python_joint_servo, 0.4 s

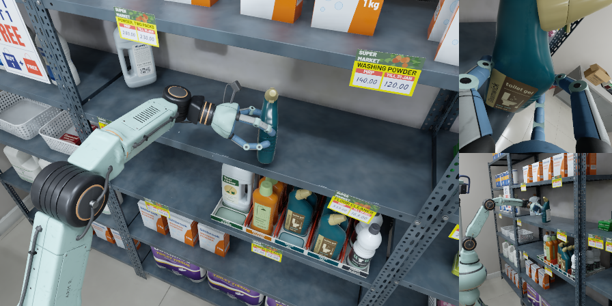R joints 2 23 71 104 -70 4, 617 -248 508, 28 -92 -27, -96 -29 0, 73, tips 0 -78 145, 18 21 148, -19 22 148. Torso joints 313. Base. Camera -36 -436 1071, 66 30 -69, 41 -91 0
arm.servo_j([0.031, 0.408, 1.240, 1.807, -1.217, 0.075])
arm.gripper.move(0.073)
arm.move_thumb(0.000, -0.078, 0.145)
arm.move_index(0.018, 0.021, 0.148)
arm.move_middle(-0.019, 0.022, 0.148)
torso.move(0.313)
base.move(0.000, 0.000, 0.000)

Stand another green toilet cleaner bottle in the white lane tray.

arm.servo_j([0.047, 0.340, 1.347, 1.780, -1.158, 0.117])
arm.gripper.move(0.058)
arm.move_thumb(0.000, -0.043, 0.149)
arm.move_index(0.010, -0.003, 0.141)
arm.move_middle(-0.010, -0.001, 0.141)
